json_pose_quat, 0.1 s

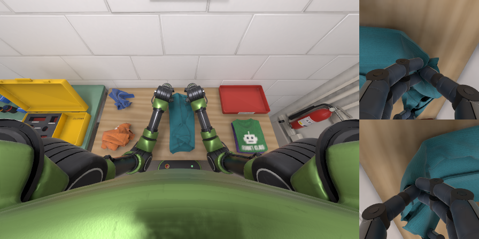R 570 -60 126, 19 12 -97, -98 11 -18, 0, tips 0 -7 146, 12 4 145, -12 4 148. L 569 62 126, 19 -12 -97, 98 12 18, 0, tips 0 10 144, 12 -3 146, -12 -2 147. Base. Head 0 66. Camera 94 0 839, 40 0 -92, 0 -100 0
{"right": {"position": [0.570, -0.060, 0.126], "rotation": [0.114, -0.665, 0.738, -0.020], "gripper": 0.000, "thumb": [0.000, -0.007, 0.146], "index": [0.012, 0.004, 0.145], "middle": [-0.012, 0.004, 0.148]}, "left": {"position": [0.569, 0.062, 0.126], "rotation": [0.114, 0.664, 0.739, 0.019], "gripper": 0.000, "thumb": [0.000, 0.010, 0.144], "index": [0.012, -0.003, 0.146], "middle": [-0.012, -0.002, 0.147]}, "base": [0.000, 0.000, 0.000], "head": [0.001, 1.153]}

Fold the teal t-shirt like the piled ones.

{"right": {"position": [0.542, -0.063, 0.155], "rotation": [0.145, -0.660, 0.735, -0.049], "thumb": [0.000, 0.009, 0.138], "index": [0.012, -0.005, 0.141], "middle": [-0.012, -0.011, 0.140]}, "left": {"position": [0.542, 0.064, 0.154], "rotation": [0.146, 0.659, 0.736, 0.048], "thumb": [0.000, -0.003, 0.138], "index": [0.012, 0.006, 0.141], "middle": [-0.012, 0.011, 0.141]}}
